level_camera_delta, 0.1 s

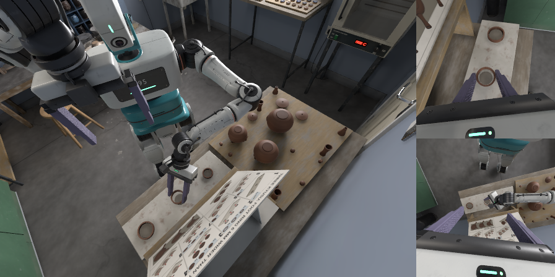R -236 340 260, 0 100 0, 93 0 37, 128. L -194 762 217, -23 86 -46, -90 0 44, 57. Base. Camera 836, -7 84 54, 100 9 0

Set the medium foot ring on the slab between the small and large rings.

R500500500 L500499500501500500490 B500500500
